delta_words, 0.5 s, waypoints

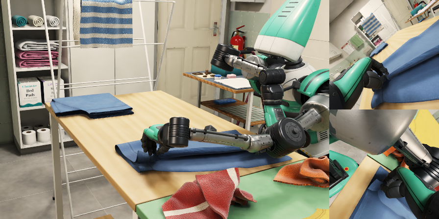R 356 439 1098, -19 91 37, 38 42 -82, 0, tips 18 49 121, 17 62 127, 4 53 124, -12 51 122, -28 52 109. L -2 440 1004, -15 90 40, 30 43 -85, 0, tips 13 -50 120, 24 -55 125, 4 -58 126, -12 -51 122, -28 -53 109. Base. Camera 478, 1 29 96, 100 -3 0

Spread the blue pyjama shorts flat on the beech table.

R right 2 down 8 tipnear 1 tipright 2t502526484i502473489m501493496r500501500l500500500 L down 7 near 1 tipaway 0t507475485i495518492m501512494r500499500 B500500500
